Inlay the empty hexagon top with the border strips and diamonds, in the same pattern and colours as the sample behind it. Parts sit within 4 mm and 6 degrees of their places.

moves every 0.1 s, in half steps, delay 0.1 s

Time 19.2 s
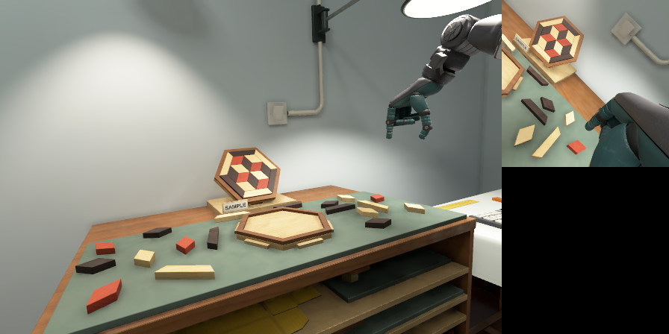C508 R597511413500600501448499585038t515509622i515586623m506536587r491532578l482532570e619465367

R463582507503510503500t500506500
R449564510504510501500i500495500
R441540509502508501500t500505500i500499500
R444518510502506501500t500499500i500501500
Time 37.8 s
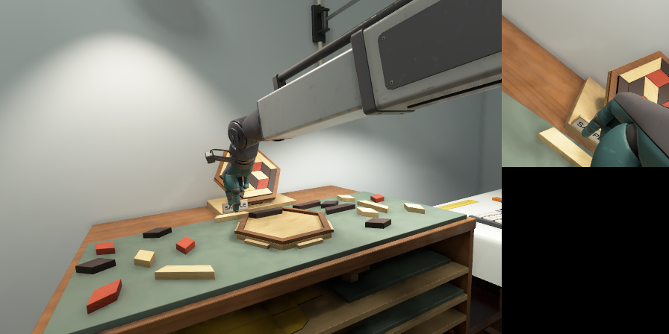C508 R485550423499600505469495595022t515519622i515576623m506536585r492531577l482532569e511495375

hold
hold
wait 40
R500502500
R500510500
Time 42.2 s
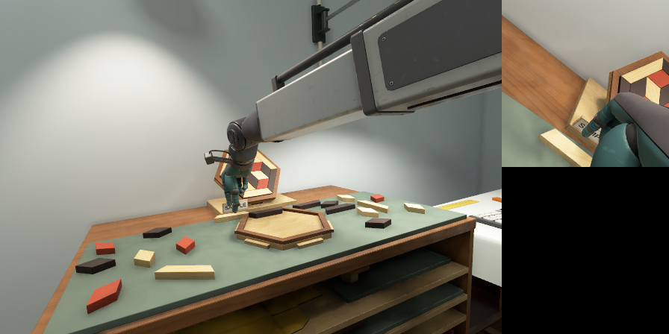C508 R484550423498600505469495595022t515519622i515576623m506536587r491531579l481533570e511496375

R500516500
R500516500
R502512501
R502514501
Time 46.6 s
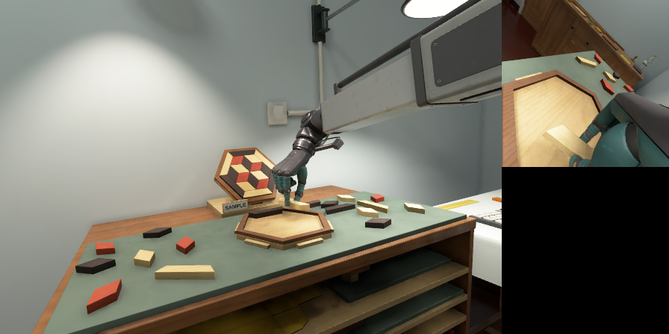C508 R525548415496600497422495438001t515532622i516564622m507533571r492529564l483531557e552494413

R509504499499484497500
R504502500
R502500501
hold
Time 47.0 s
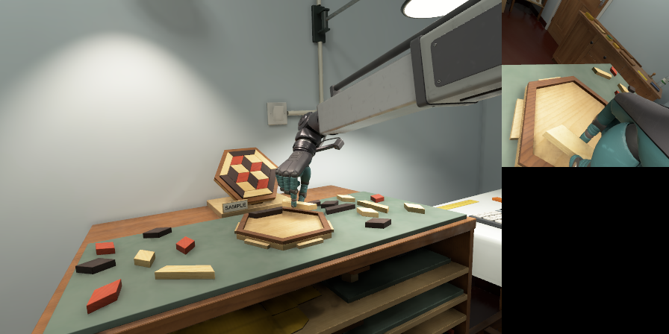C508 R528548414496600496431495428001t515532622i516564622m507533570r492529564l483531557e551495415

hold
R499506502
R501514503
R501520503
R501518503
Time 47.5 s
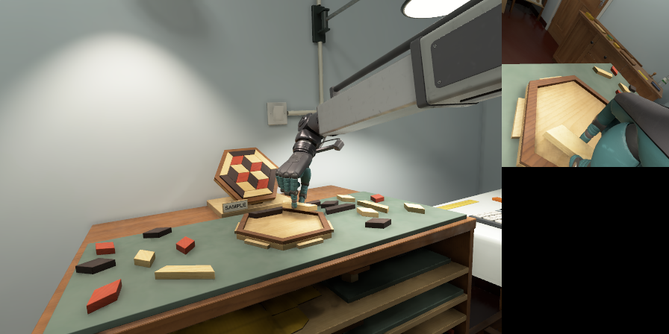C508 R528549414497600496431495428001t515532622i516564622m507533570r492529564l483531557e551496416

R500510506500494500500
R502504512500490500500
R501500513500486500500
R501500513500486500500
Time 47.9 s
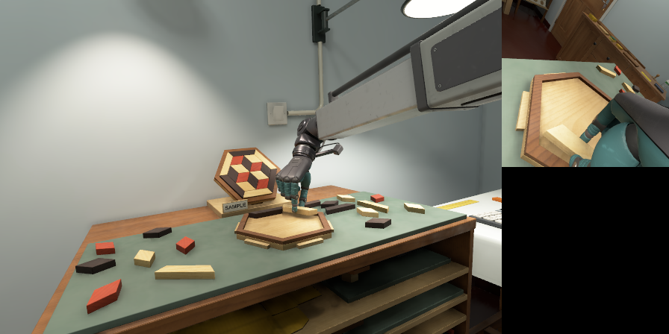C508 R528552415497600495433495426001t516532622i516564622m507533570r492529564l483531557e551498418

hold
R500500504
hold
hold
R499502497t500508497i501491498
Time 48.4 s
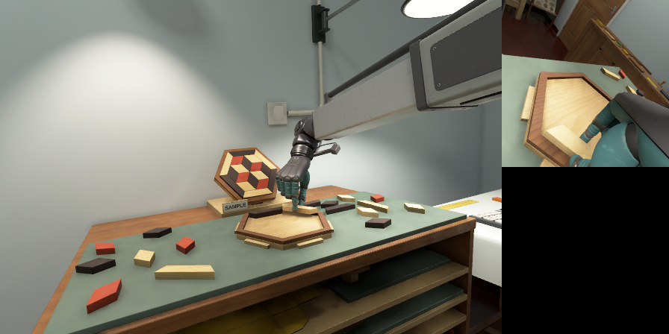C508 R528552417497600495439495421001t516532622i516564622m507533570r492529564l483531557e549498420

Rt500503499i500497499r500500499
Rt501500500i500501500r500500501l501500500
Rt501500500r499500500l499500500
Rt500499500i500501500r500500499l499500500
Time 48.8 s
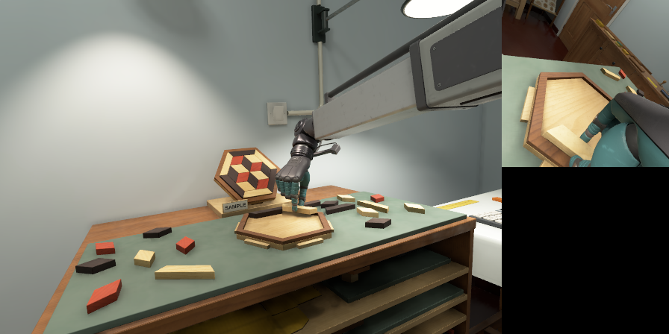C508 R528552417497600495439495421002t515531622i515565622m507533571r492529565l483531557e549498420

R500498500r500500499l500500501
R502486501t500496500i500503500l501500500
R508474501500502500500t500490500i500508501m500500504r500500503l501500504
R532476506500508500500t500489500i500511501m500501505l500499506
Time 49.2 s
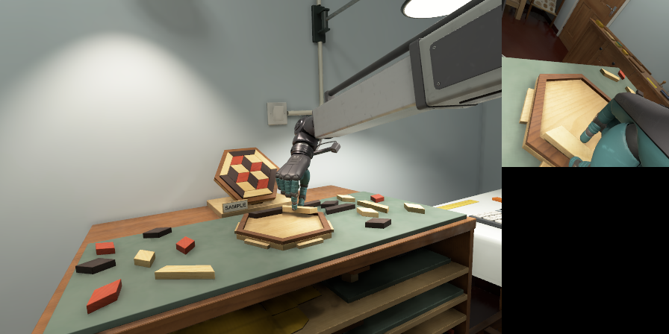C508 R529550417497600495439495421006t515529622i516567622m507533571r492529565l483531557e549497420

R559486513500514500500m499502511r499501509l500500506
R583494518499518502500i500503500m499501506l499501509
R597498522500522500500m500501504r499501504l500501506
R603500522500524500500m500501503r500501503l500501503
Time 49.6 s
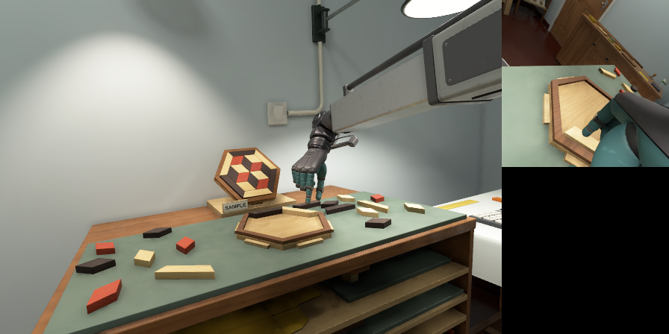C508 R542547420496600496430494428021t515519622i516576623m506534580r492530573l482531565e561494420

R603500522500524500500m500502504r500501503l500501502
R601500521500524500500m500501503r500501503l500501502
R601500521501524498500m500501503r500501503l500501504
R600502520501524498500m500501503
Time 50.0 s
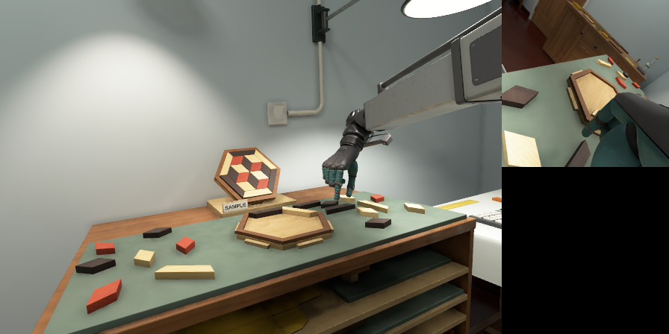C508 R564547424495600496419494442022t515519622i516576623m507535583r492531577l482532568e584494421

R593506520499524497500
R575516517498522499500m500501502l500500501
R553522513500518500500l500500501
R530520506501510498500m500500501
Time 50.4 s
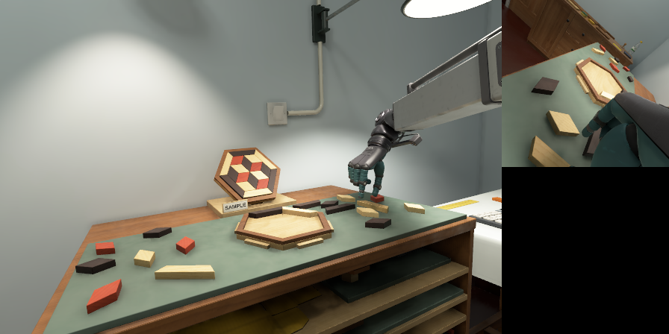C508 R582550428495600496410494457022t515519622i516576623m507536586r492531578l482533570e604496421

R514514503501506498500
hold
R500502500
hold
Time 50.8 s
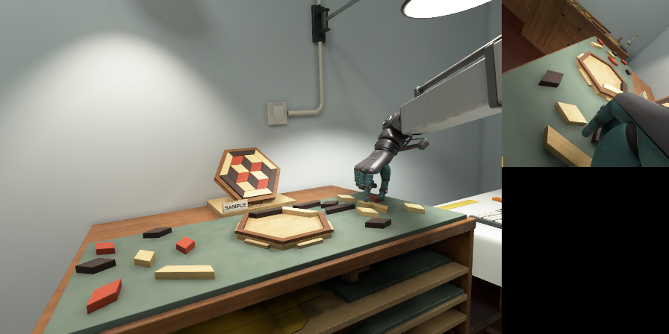C508 R585552428495600497408494461022t515519622i516576623m507536587r492531579l482532570e608499420

hold
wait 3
R497498501
hold
hold
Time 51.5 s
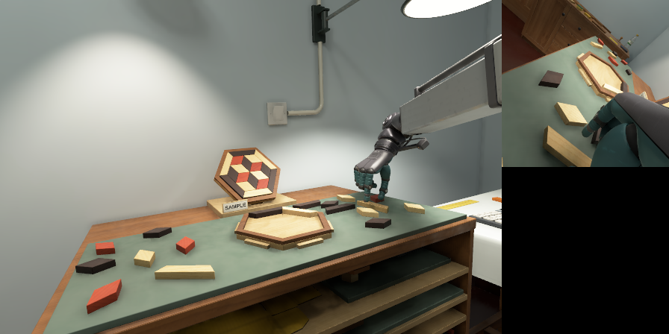C508 R585552428495600497408494460022t515519622i516576623m507536587r492531579l482532570e608498420

hold
R497516501t500504500i500492500
R496532499500502500500t500507500i500488499
R498530499t500510500i500486499
R498518499t500511500i500494499
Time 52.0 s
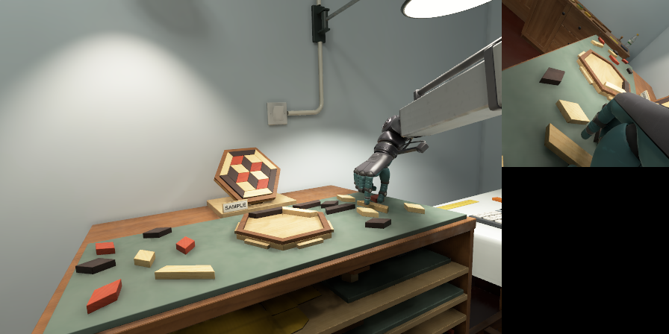C508 R585555428495600497408494461016t515522622i516570623m507536587r492531579l482533570e608501420

R499508502t500511500
R497506501i500498500
Rt500506499i501496499
Rt500504499i500498500
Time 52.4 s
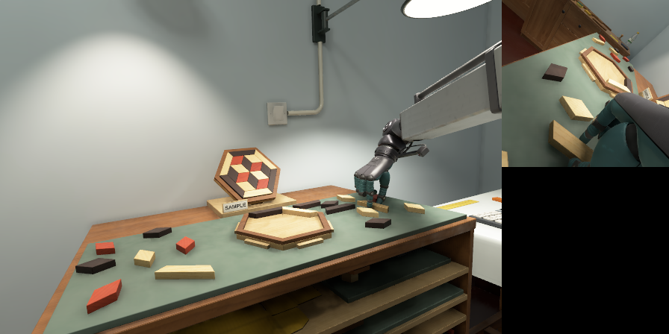C508 R585557428496600497408495461006t515529623i516564622m507536587r492531579l482532570e608502420

Rt501509497i501494499m500499498r500499498l501500499
R496506499t501514495i501491498m500498496r500499496l501499496
R496498499t501515495i502489497m500498496
R496484500499502502500t501516495i502489497m500498496r500499496l501499496
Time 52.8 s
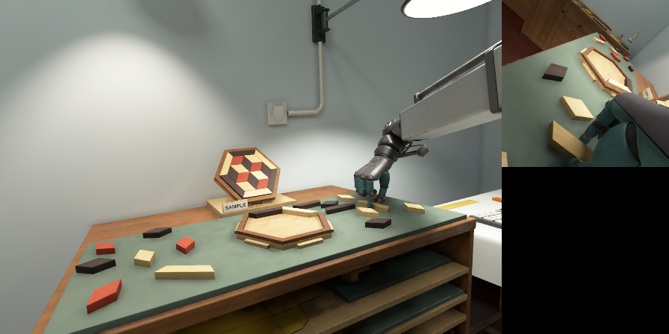C508 R585557428496600498408495461005t515529623i516562622m507536585r492531577l482532569e608503420

R490462498500504500500i502487497m500498496r500499496l502499496
R477450493500508500500m500498496r500499496
R444460484500510500500t502513496m500499496r500499496l501500496
R413476476500512500500m500499496r500499496l501499496
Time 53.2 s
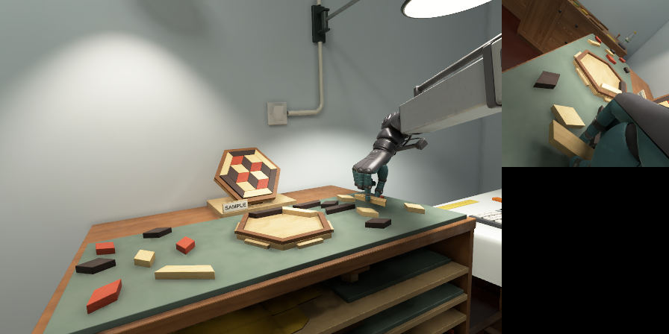C508 R582550427495600498407495464002t515531622i516562622m507533580r492530573l484531564e606497418

R396490469499514502500m500499496r500499496
R392496468499514502500m500499496r500499496l500500497
R392500468500514500500i502488497m500499496r500499496
R392502470500514500500
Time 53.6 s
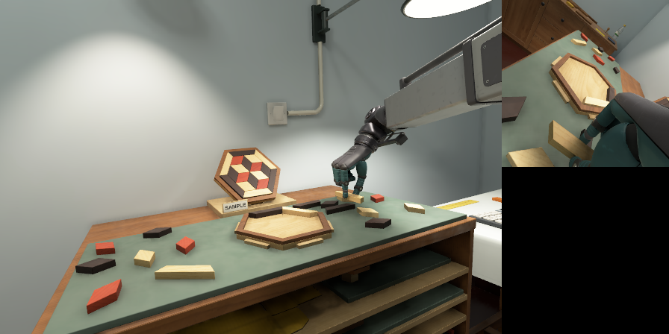C508 R566547422495600498404495472001t515530622i516562622m507532576r492529569l484530560e590494410

R392502468501514503500m500500497r500500496l500501499
R392500468501512503500
R392500468499512502500
R393500470500514500500m500501498r500501498
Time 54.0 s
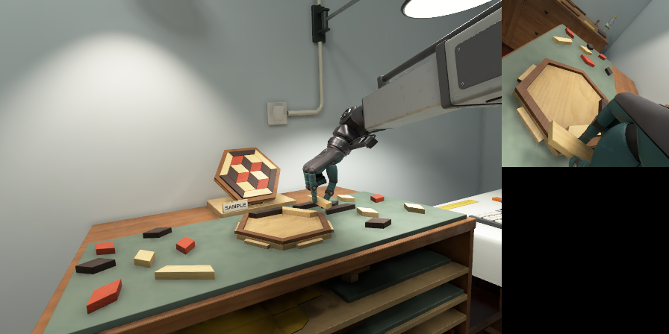C508 R540547415495600499402495483001t515530622i516562622m507532572r492528565l483531557e572494400

R394500468500514500500
R392500468501514503500
R394500468501514503500
R400502471500514500500
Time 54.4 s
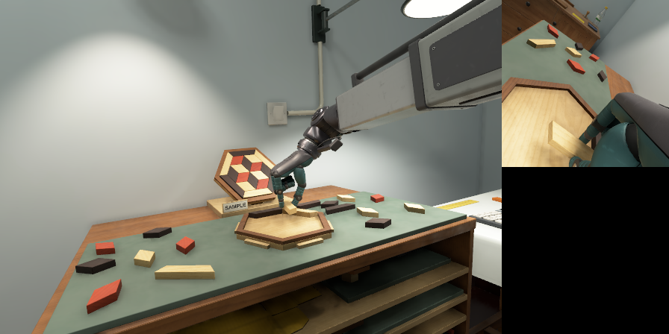C508 R517547408495600499400495492002t515530622i516561622m507533570r492529565l483531557e553494391

R416504477500512500500
R436506483501508503500
R461504491501506503500
R480504496
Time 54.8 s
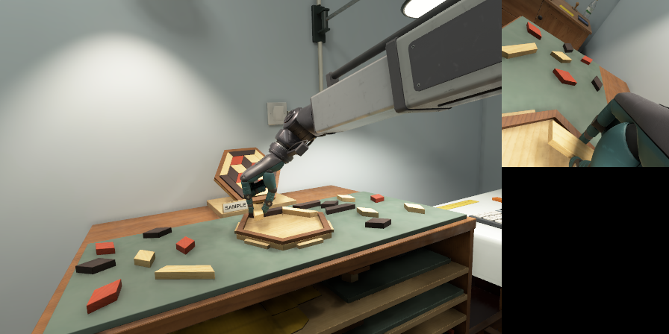C508 R501548403496600499400496500002t515530622i516561622m507533570r492529565l483531557e538494384

R494502500
hold
R500500500
Rt503514495r499500498
hold
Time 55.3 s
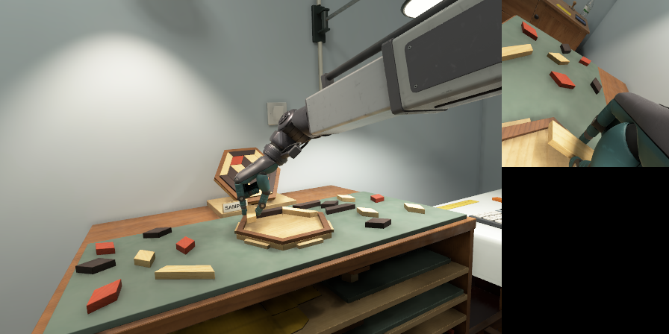C508 R497548402495600500400495502002t515530622i516561622m507533570r492529565l483531557e536495383

hold
R501500503
hold
hold
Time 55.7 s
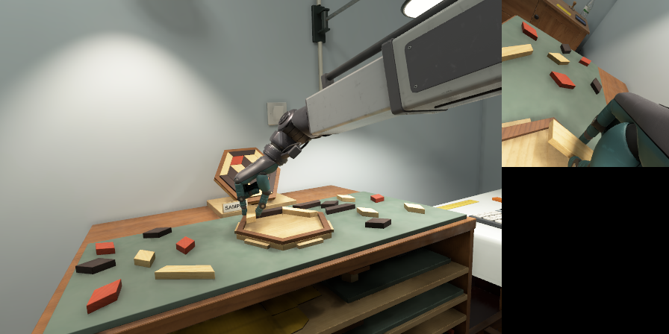C508 R497548402495600500400495502002t516530622i516561622m507533570r492529564l483531557e536495383

R502500501
R502500501500502500500
hold
R501504503
R503508503
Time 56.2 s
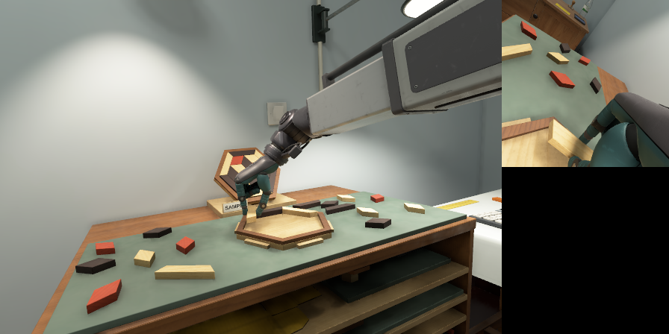C508 R497548402495600500400495503002t516530622i516561622m507533570r492529564l483531557e537495383

R506516502
R504524501
R499524504500502500500
R493514506500508500500
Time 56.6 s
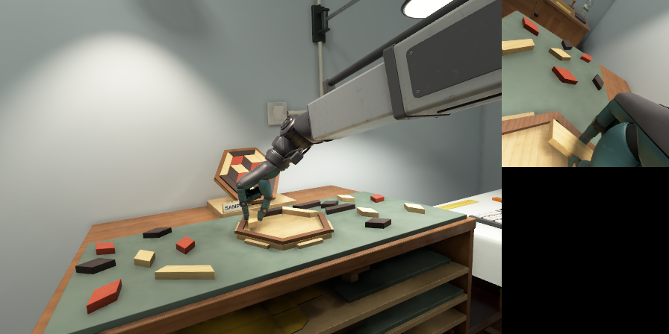C508 R498552402495600500400495503002t516530622i516561622m507533570r492529564l483531557e537497383

R490504509500512500500
R490502509500514500500
R493502508500512500500
R496502505
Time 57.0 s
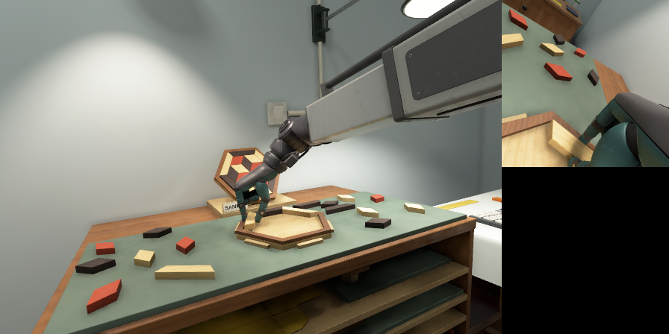C508 R496553404494600500401494511002t516529622i517560622m507533570r492529564l483531557e536499383

hold
hold
Rt500508498i500495499r500500499
R500502500t499500500i500499500r500500501l500500501
Rt500499500i500501500r499500500l499500500
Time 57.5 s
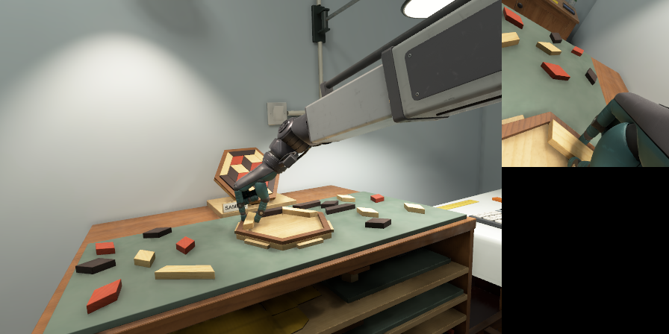C508 R496553404494600500401494513003t516529623i516560622m507533570r492529564l483531557e536499382

Rr500500499l501500500
Rt501500499i500501500r500500499l501500500
R500500500t501500499i500502500l501500500
R500486500t500496500i499506501m500500501r500500501l500500501
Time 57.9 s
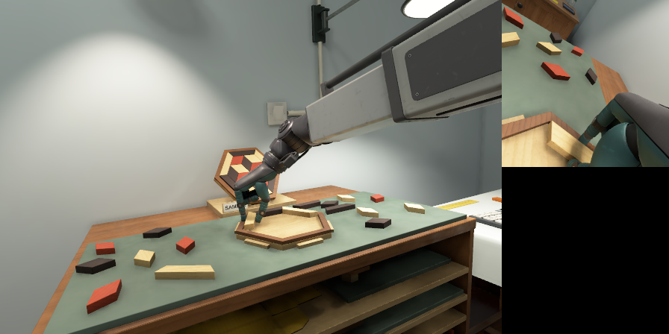C508 R496553404494600500401494513005t516526623i516561622m507533570r492529565l483531556e536499382

R496470499t500493500i499513501m500501507r500501505l500499505
R479470487500504500500t499491500i499513501m500501506r500501506l500500509
R457480474500506500500t499490500i499512500m500502511l500501510
R436490461500508500500t499490500i500510500m500502506r500501503l500501506
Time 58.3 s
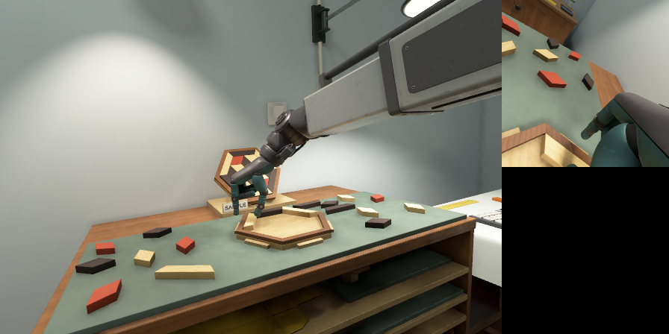C508 R493548402494600500401495515019t516519622i515574623m507533576r492529570l483531562e535495380

R424496452500508500500t500494500m500503505r499501503l500501504
R421500449500510500500t500498500m500501503r499501503
R419500450500510500500m500501503r499501503l500501502
R421502451500510500500r500501503l500501502
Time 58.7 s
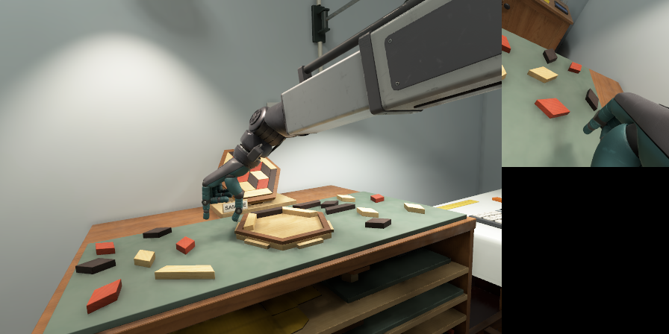C508 R479547393495600501402495520031t515512622i515581623m507536582r491530574l482532567e522494370

R426506453499510502500m499501504l500501502
R441516464499508502500r500500502
R458522475500506500500m500500502
R477520487500504500500m500500501l501500501
